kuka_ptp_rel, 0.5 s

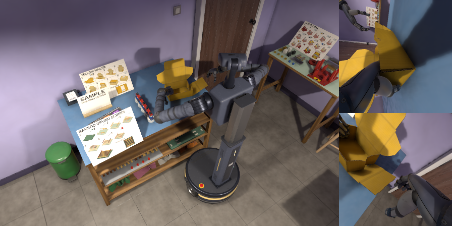R joints 52 69 -64 126 45 -64 53, 487 -253 951, 2 2 -100, 99 14 2, 68, tips 16 5 125, 21 87 125, 4 89 125, -12 88 121, -27 90 108. L joints 42 39 -55 85 82 -40 -89, 618 140 848, 63 -8 -77, 12 99 0, 6, tips 13 -37 125, 21 -57 125, 4 -59 125, -13 -59 122, -27 -59 109. Torso joints 724. Base. Camera -803 984 2397, 58 -35 -74, -52 -85 0

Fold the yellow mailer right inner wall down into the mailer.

R: PTP_REL {A1 -4.00, A2 -1.03, A3 -4.75, A4 -2.98, A5 -7.27, A6 3.83, A7 4.61}
R: GRIP(53.9)
R: SET_thumb({thumb_x -0.2, thumb_y 14.3, thumb_z -0.8})
R: SET_index({index_x -0.1, index_y -7.5, index_z -0.5})
R: SET_middle({middle_x -0.1, middle_y -4.9, middle_z -0.2})
R: SET_little({little_x 0.5, little_y -4.0, little_z 1.1})
L: PTP_REL {A1 0.13, A2 0.12, A3 0.02, A4 0.25, A5 -0.09, A6 -0.14, A7 0.30}
L: GRIP(0.0)
SET_torso({t1 -1.9})
